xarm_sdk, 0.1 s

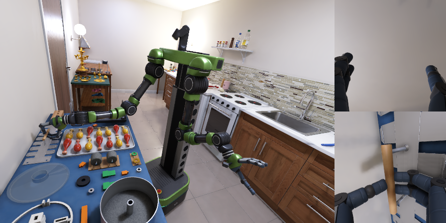R 847 -260 40, 67 -22 -71, -68 23 -70, 7, tips 0 -12 127, 12 12 129, -12 12 129. L 192 731 190, 22 97 8, 2 8 -100, 126, tips 0 75 145, 12 -74 147, -12 -74 147. Base. Camera 864 795 652, -65 -66 -39, -75 65 15
right.set_servo_cartesian([847.3, -260.0, 39.6, -135.5, 0.1, -108.3])
right.set_gripper_position(46)
right.move_thumb(0.0, -11.9, 127.0)
right.move_index(11.5, 12.0, 129.0)
right.move_middle(-11.5, 12.0, 129.0)
left.set_servo_cartesian([192.3, 730.9, 189.9, -85.6, 0.0, -12.6])
left.set_gripper_position(850)
left.move_thumb(0.0, 75.2, 145.4)
left.move_index(11.5, -74.1, 146.5)
left.move_middle(-11.5, -74.1, 146.5)
base.move(0.0, 0.0, 0.0)

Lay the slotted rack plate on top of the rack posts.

right.set_servo_cartesian([847.0, -259.7, 54.5, -135.3, 0.1, -108.3])
right.set_gripper_position(0)
right.move_thumb(0.0, 11.6, 106.7)
right.move_index(11.5, -9.0, 116.4)
right.move_middle(-11.5, -9.0, 116.4)
left.set_servo_cartesian([191.8, 731.2, 189.8, -85.5, 0.0, -12.6])
base.move(0.0, 0.1, 0.0)
